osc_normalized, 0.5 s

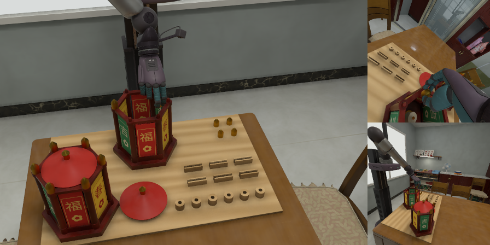R 496 -8 1036, 0 0 -100, 100 0 0, 15, tips 15 31 124, 24 60 125, 6 62 125, -10 41 61, -21 40 55. Base. Camera 1427 -115 1756, -74 15 -65, 19 98 0

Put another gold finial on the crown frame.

[0.120, -0.417, -0.028, 0.000, 0.000, 0.000, 1.00, 0.000, 0.000, 0.000, 0.000, 0.000, 0.000, 0.000, 0.000, 0.000, 0.000, 0.000, 0.000, 0.000, 0.000, 0.000, 0.000, 0.000, 0.000]
